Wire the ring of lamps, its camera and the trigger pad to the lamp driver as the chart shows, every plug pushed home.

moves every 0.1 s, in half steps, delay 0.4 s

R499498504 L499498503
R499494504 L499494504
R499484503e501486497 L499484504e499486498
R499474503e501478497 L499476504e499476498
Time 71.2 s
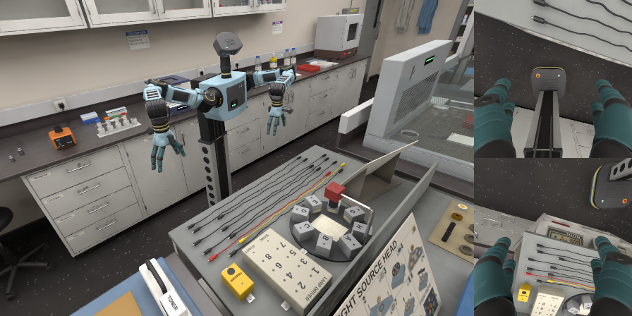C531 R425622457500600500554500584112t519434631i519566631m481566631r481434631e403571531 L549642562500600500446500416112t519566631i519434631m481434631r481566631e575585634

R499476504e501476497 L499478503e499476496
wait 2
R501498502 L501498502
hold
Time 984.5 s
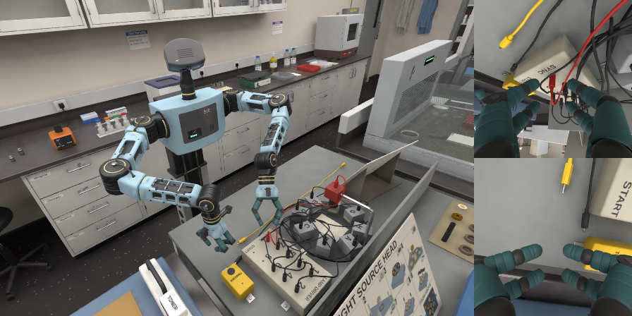C531 R474671389501600501579500439022t519481609i519519609m481519609r481481609e400603406 L520660407498579439600505502036t518527631i519474631m481474631r481527631e544590508

hold
R502496506501504502500t500495501i500506501m500506501r500494501 L501486508t500495500i500504500m500504500r500495500
R507494508501510502500t500484510i500518511m500518511r500482511 L501470516
R510492509503514501500t500477520i500525522m500525522r500475522 L501448523t500495500i500504500m500504500r500495500
R510490509503516501500t500465519i500536520m500537520r500463520 L501432529t500499500i500501500m500501500r500499500
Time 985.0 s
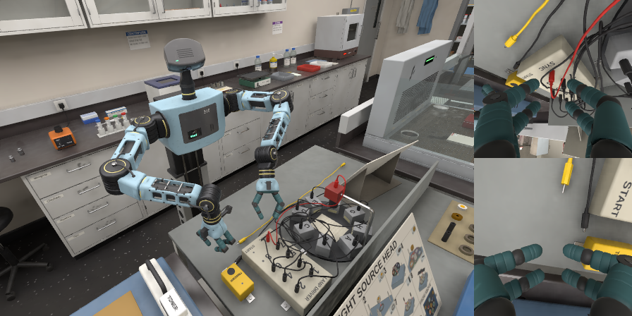C531 R474671388500600500579500439022t519481609i519519609m481519609r481481609e400603406 L521656409497580440600505502036t518527631i519474631m481474631r481526631e546587511

R509490508503516503500t500469511i500532511m500533511r500467511 L501422534t500494498i500508498m500508498r500492498
R507490508503516503500 L500420536t500499500i500502500m500502500r500499500e512460536
R507492508503516501500t500492500i500511500 L495444535t500496499i500506499m500506499r500493499e508466531
R510492509503516501500i500504500 L488474534t500502501i500499501m500499501r500502501e505478521
R510492509503516501500t500499500 L483494531e505492515
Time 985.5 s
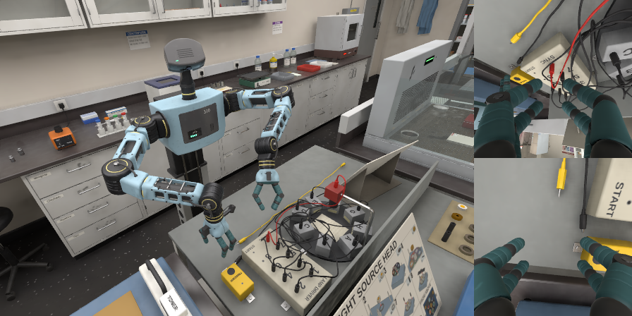C531 R475670390499600502573502432086t519448630i519550630m481550631r481450630e402603406 L521647413497580439600505502027t518521631i519478631m481478631r481521631e548583515

R509492508503516503500 L482500529499502498500
R509492508503516503500 L483500531
R510492509503514501500 L481502532
R510490509503514501500 L481502532499500498500
R507490508503516501500 L481502532
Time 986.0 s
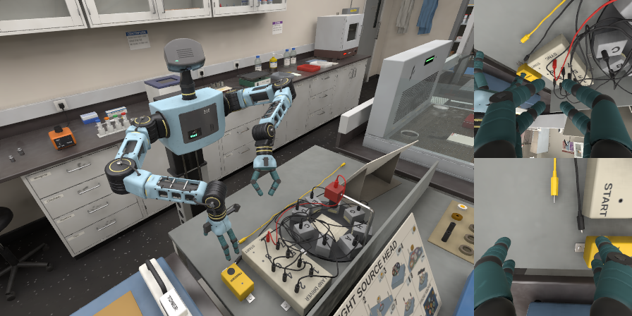C531 R477668391498600505564505423112t519434631i519566631m481566631r481434631e404603406 L519638420497580439600505502022t518520631i519481631m481481631r481519631e550577522

R507492508503516503500 L483502531
R508492510503516503500 L482502529
R510492509503514503500 L481502530499500498500
R510492509503516501500 L481502530
R509492508503516501500 L481502532
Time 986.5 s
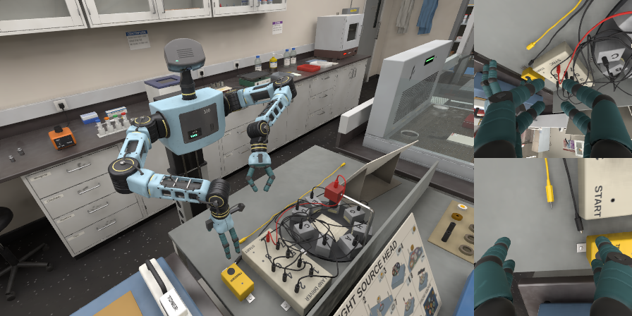C531 R479667393497600508554508416112t519434631i519566631m481566631r481434631e407603406 L515639426499579439600503502023t518520631i519481631m481480631r481520631e551576525

R510492509503516501500 L483500531
R510492509503514503500 L483500531497500499500e501494510
R510490509503514503500 L482502529
R509490508503516501500 L481502530
R510492509504516501500 L481502530
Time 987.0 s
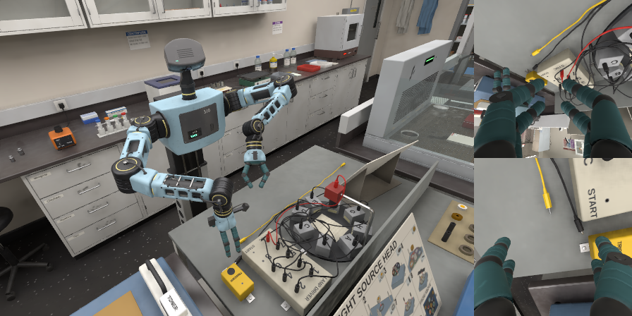C531 R482665394496599511543512410112t519434631i519566631m481566631r481434631e409603406 L511639433499579438600502502023t518520631i519481631m481480631r481520631e552575528

R508492510504516501500 L481500530499500498500
R508494510503514503500 L481502530
R507498508503514501500 L483502531
R506504506503512501500 L483502531499500498500
R504516505 L482502529
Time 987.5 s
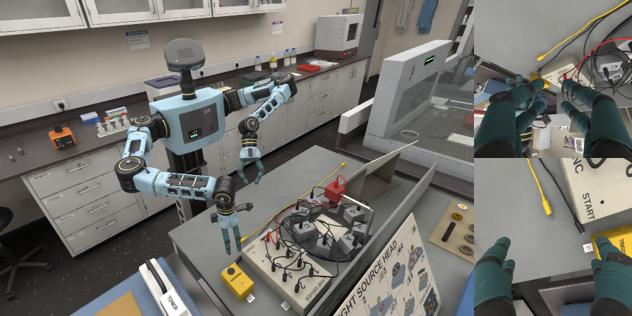C531 R484663396496599515530515406112t519434631i519566631m481566631r481434631e412603407 L507640440500578437600501502023t518520631i519481631m481480631r481520631e553574531

R501526504500504500500 L482500527
R501522502 L487500519
L493500511
R499502503
hold
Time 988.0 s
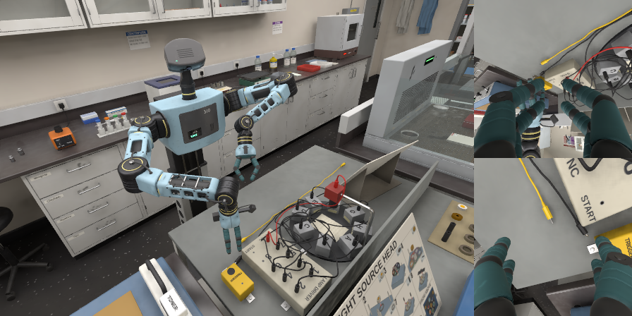C531 R486665397496598517522517404112t519434631i519566631m481566631r481434631e414603407 L503640445501577437600500502023t518520631i519481631m481480631r481520631e553575532

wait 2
R500522500e511506502
R499546498e514512504
R499556498
R500552500
R499544503
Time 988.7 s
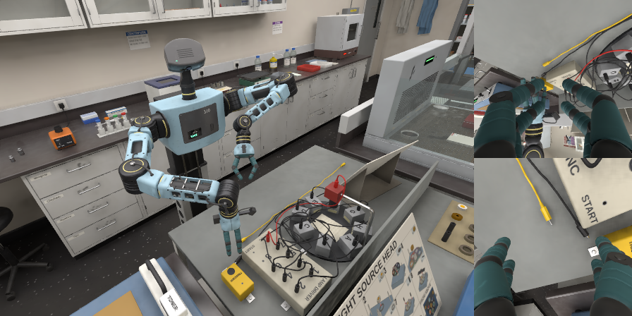C531 R486667397496599517522517404112t519434631i519566631m481566631r481434631e414605407 L502640447501578437600500502023t518520631i519481631m481480631r481520631e553575533

R497536505
R496528506
R492522509
R489514512
R487506517
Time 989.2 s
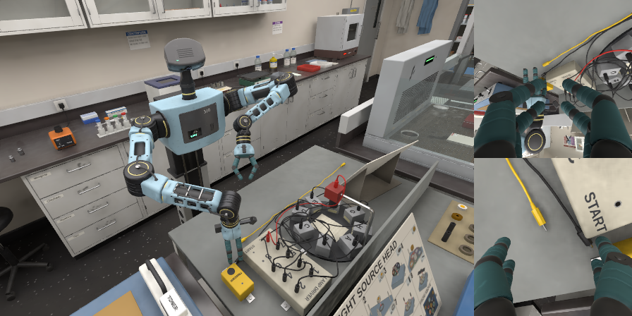C531 R486678397496598517522517404112t519434631i519566631m481566631r481434631e416608408 L502640447501578437600500502023t518520631i519481631m481480631r481520631e553575533

R484502520
R482500523
R482498523
R482498523
R482498523
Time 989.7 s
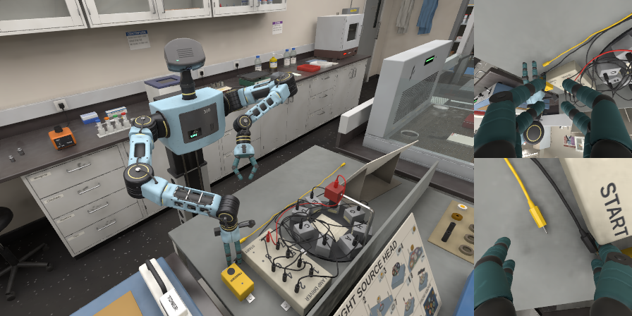C531 R485683398496599516522517404112t519434631i519566631m481566631r481434631e414610408 L502640447501578437600500502023t518520631i519481631m481480631r481520631e553575533

R482500523
R482500523
R483498525
R483498525
R483498525
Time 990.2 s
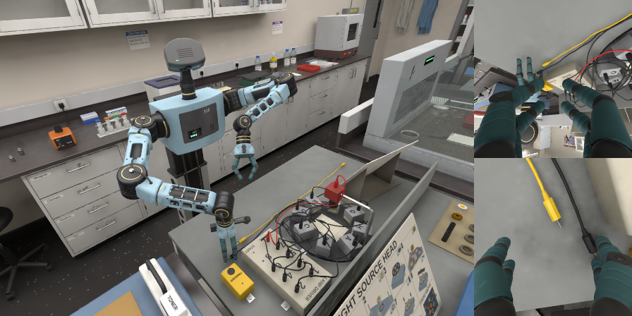C531 R481683403496599516522517404112t519434631i519566631m481566631r481434631e409610407 L502640447501578437600500502023t518520631i519481631m481480631r481520631e554575533

R484496522
R486490520
R490480514e490486497
R492470509
R497460503
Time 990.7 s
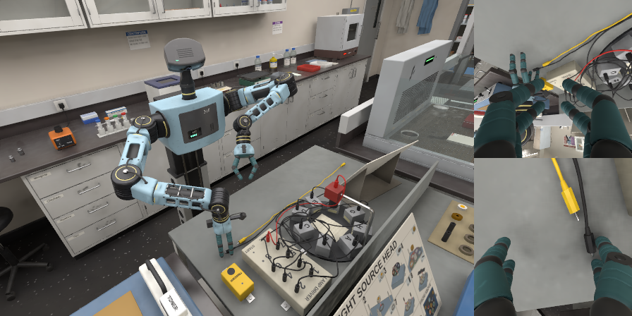C531 R477683408496599516522517404112t519434631i519566631m481566631r481434631e405610407 L502640447501578437600500502023t518520631i519481631m481480631r481520631e554575533

R498454501
R500466500
hold
hold
R499498503
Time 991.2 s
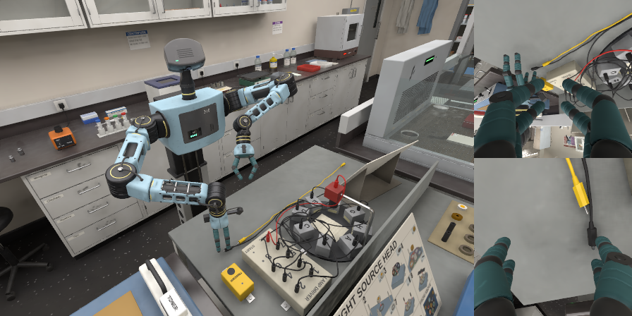C531 R475678411496599516522517404112t519434631i519566631m481566631r481434631e402608406 L502640447501578437600500502023t518520631i519481631m481480631r481520631e553575533

hold
R498498501t500506500i500494500m500493500r500507500
R497496499498496501500t500512500i500488500m500487500r500513500
R498494494497494499500t500511500i500488500m500488500r500512500
R497494492496492499500t500511500i500489500m500488500r500512500
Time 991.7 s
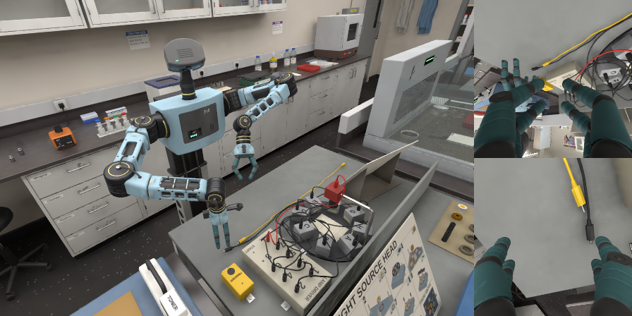C531 R475674410496599517522517404112t519434631i519566631m481566631r481434631e402606406 L502640447501578437600500502023t518520631i519481631m481480631r481520631e553575533

R497492491495492497500t500511500i500489500m500488500r500512500
R497492492495490497500t500511496i500489497m500488494r500512494
R497492492495490497500t500511489i500489491m500488488r500512488
R497494492496490499500t500517482i500486485m500483482r500517482
R496494493496490499500t500514485i500485484m500486485r500514485
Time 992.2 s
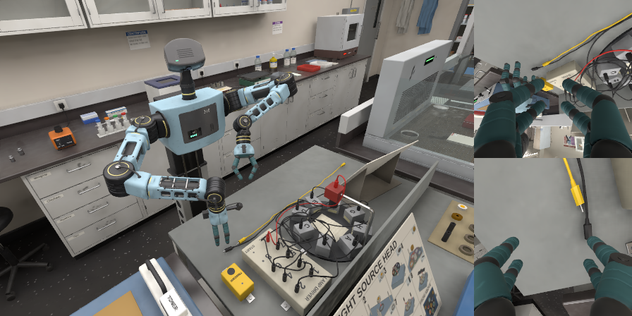C531 R474673409496599515526515405087t519449631i519552631m481551631r481449631e401606406 L502640447501578437600500502023t518520631i519481631m481480631r481520631e553575533

R496494493496492499500t500510489i500488487m500489489r500511489
R495492491495492497500t500508494i500491490m500491493r500509493
R497492491495492497500t500508496i500492494m500492496r500508496
R497492491495490497500t500503498i500492497m500498498r500502498
R497492492496490499500t500504499i500497499m500496499r500504499
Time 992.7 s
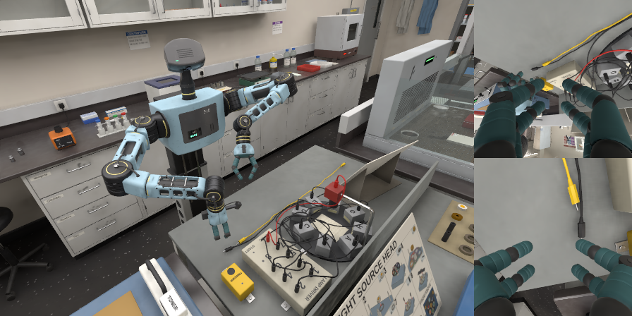C531 R474672407496599511532512406047t519470615i519534619m481531616r481469616e401605406 L502640447501578437600500502023t518520631i519481631m481480631r481520631e553575533

R497492492496490499500t500501500i500499499m500498499r500502499
R497494492496492499500t500504498i500496497m500494497r500506497
R497494492495492497500t500501500i500497499m500498499r500502499
R496494493495490497500t500503498i500493497m500495497r500505497
R495492491495490497500t500500501i500500501m500500501r500500501
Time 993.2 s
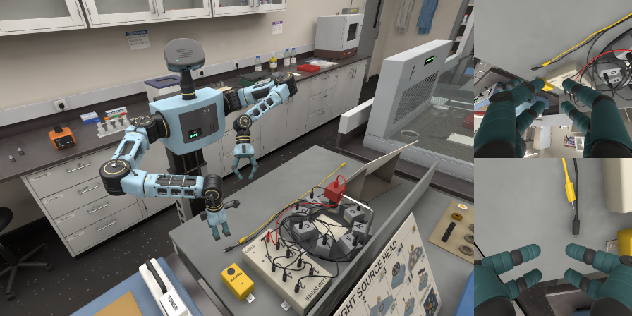C531 R473671404497600507539508408026t519479609i519522609m481522609r481478609e399604406 L502640447501578437600500502023t518520631i519481631m481480631r481520631e553575533

R497494491497490499500t500499501i500501502m500501502r500499502
R497494492497492499500
R497496492496492499500t500499501
R497498492496492499500
R497500492496494499500
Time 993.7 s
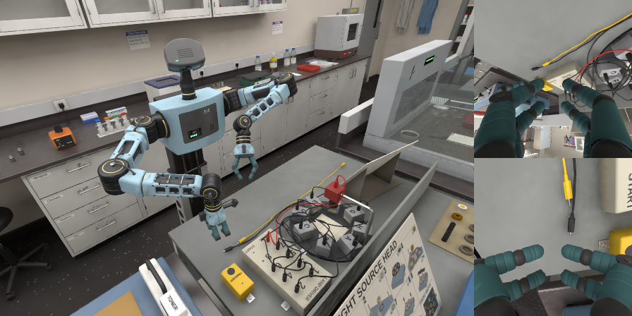C531 R473669402498600504546504411018t519482607i519517607m481517607r481483607e398603406 L502640447501578437600500502023t518520631i519481631m481480631r481520631e553575533

R499502492497494499500
R499506492497494499500
R499510492497496499500
R500516494
R500520494
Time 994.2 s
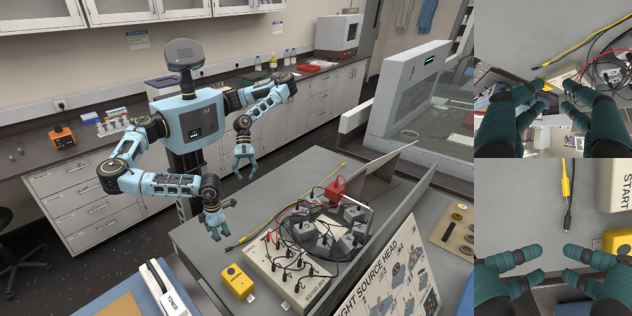C531 R473669399499600501552502414022t519481609i519519609m481519609r481481609e398603406 L502640447501578437600500502023t518520631i519481631m481480631r481520631e553575533

R500522494
R502524493
R501524491
R502524493
R501516496
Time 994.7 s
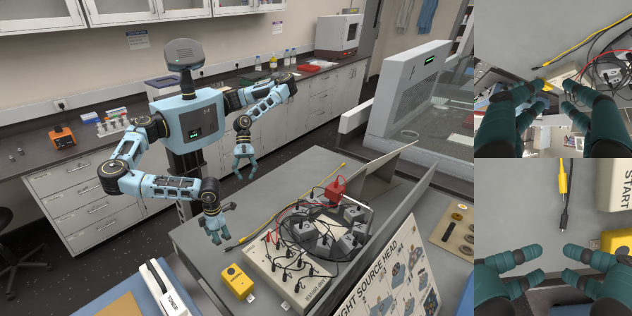C531 R473672397499600500554500416022t519481609i519519609m481519609r481481609e398604406 L502640447501578437600500502023t518520631i519481631m481480631r481520631e553575533

hold
hold
hold
R510518503499508498500e513500500
R520536504499514498500
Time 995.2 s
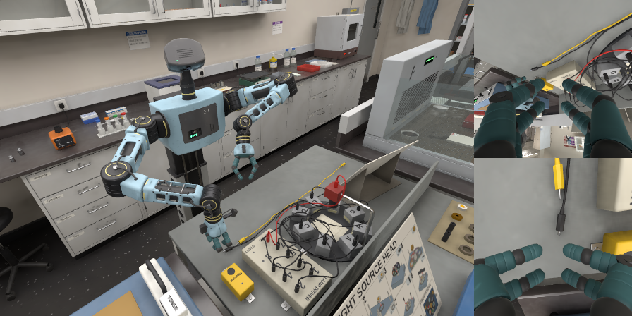C531 R473677395499600500554500416022t519481609i519519609m481519609r481481609e399606406 L502640447501578437600500502023t518520631i519481631m481480631r481520631e553575533

R525546504499518498500
R522542503499514498500
R514536504499510498500
R505530503
R501526504
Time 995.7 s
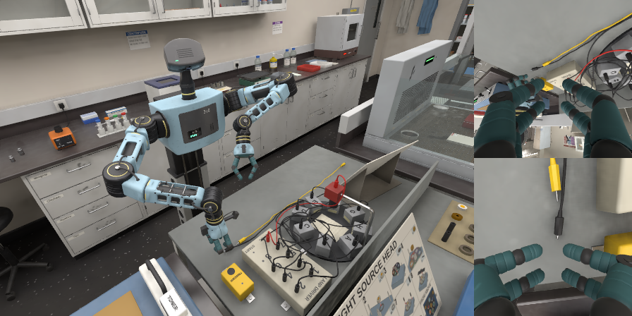C531 R475681395500600500550500414022t519481609i519519609m481519609r481481609e401607406 L502640447501578437600500502023t518520631i519481631m481480631r481520631e553575533

R501522502
R501518502
R499514503
hold
R499504503
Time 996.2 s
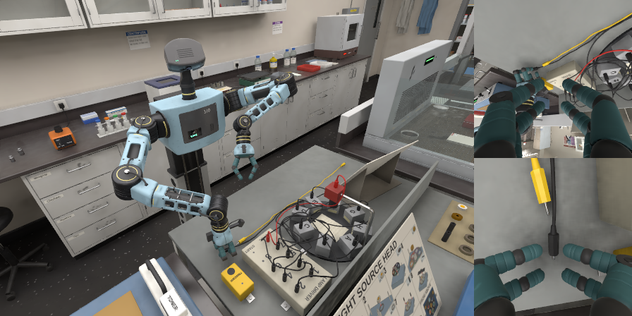C531 R478689395500600500544500410022t519481609i519519609m481519609r481481609e406611407 L502640447501578437600500502023t518520631i519481631m481480631r481520631e553575533

hold
Rm500501500
Rr500499500
Rt500505500i500495500m500496500r500504500
hold
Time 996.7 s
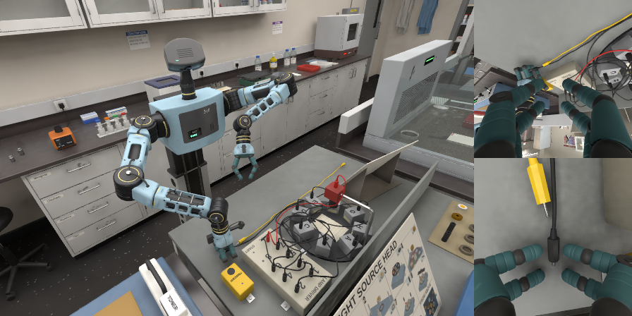C531 R478691395501600500544499410021t519481609i519519609m481519609r481482609e406612407 L502640447501578437600500502023t518520631i519481631m481480631r481520631e553575533

Ri500495500m500495500
Rt500504501i500495501m500496501r500504501
Rt500504501i500496501m500496501r500504501
Rt500499501i500501501m500496501r500504501
Rm500495500r500505500
Ri500501500m500495500r500505500
Rm500495500r500505500
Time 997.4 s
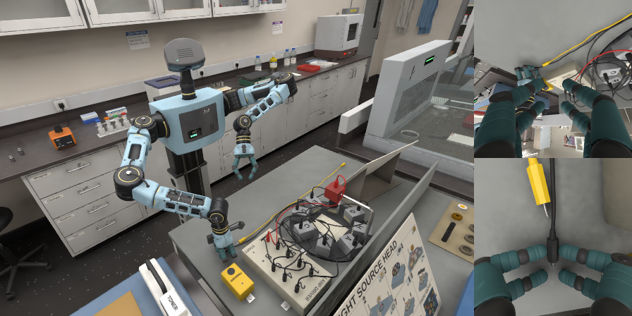C531 R478692395501600500544499410011t519487608i519514609m481514608r481486608e406612407 L502640447501578437600500502023t518520631i519481631m481480631r481520631e553575533

Rm500498500r500502500
Rt500503498i500495497m500497497r500503497
Rt500506496i500490494m500493494r500507494
Rt500508494i500488491m500490491r500510491
Rt500507496i500489493
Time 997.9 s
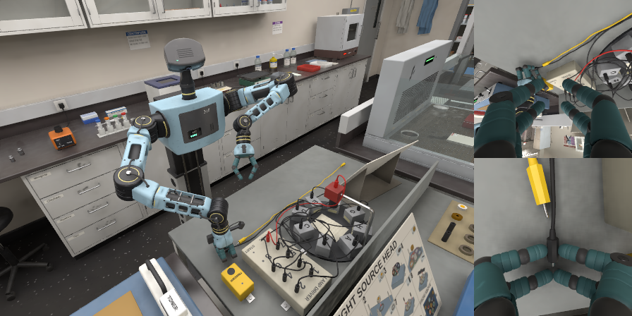C531 R478692395501600500544499410011t519486609i519514609m481507609r481493609e406612407 L502640447501578437600500502023t518520631i519481631m481480631r481520631e553575533

Rm500491493r500509493
hold
hold
R499490503 L499500477
R499480503 L499500458
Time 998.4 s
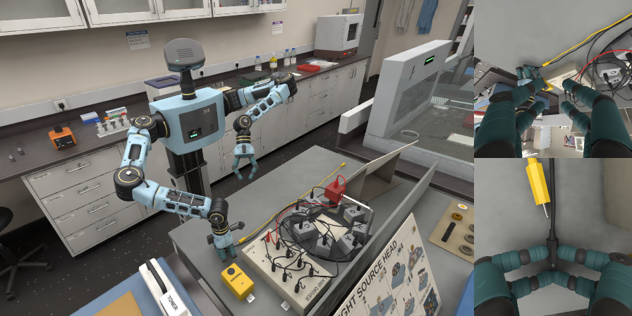C531 R478692395501600500544499410007t519488607i519512607m481505607r481495607e406612408 L502640447501578437600500502023t518520631i519481631m481480631r481520631e553575533

R501470502501502497500 L497500461
R501468502502502493500
R503464508503504484500
R504460513504506475500
R508460516508508468500
R510462516511508463500
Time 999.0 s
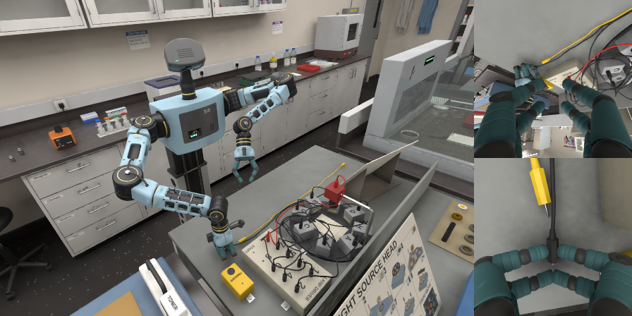C531 R478689396501600500544499410007t519488608i519512608m481505607r481495607e405611407 L502640441501578437600500502023t518520631i519481631m481480631r481520631e552575528

R512464517509508459500
R515466518509508457500
R515468520509510457500
R516470522511510458500
R517470524511510458500e456500513
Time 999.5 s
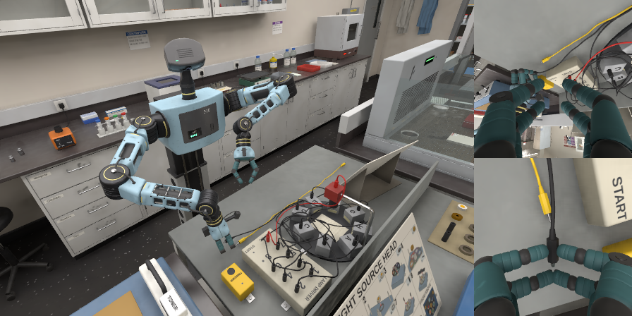C531 R481680398524597504538495408007t519488608i519512608m481505607r481495607e392609407 L502640441501578437600500502023t518520631i519481631m481480631r481520631e552575528

R518470523511508456500e456496513
R518470521509508457500
R518470521509508457500
R519472525509510457500
R522474528511510456500
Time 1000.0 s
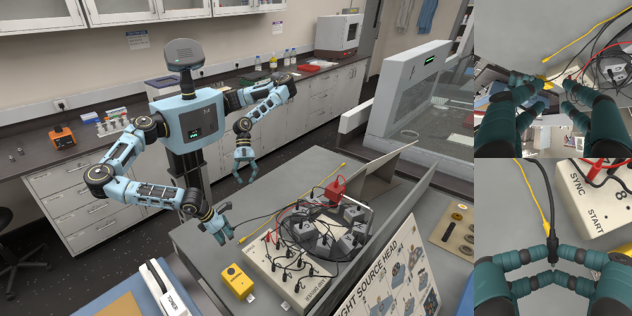C531 R484673402551585508530491405007t519488608i519512608m481505607r481495607e382609409 L502640441501578437600500502023t518520631i519481631m481480631r481520631e552575528

R526480533511508456500
R529484537509508457500
R531488542509508457500
R535488547509508457500e504546513
R535490547509508459500e500582532
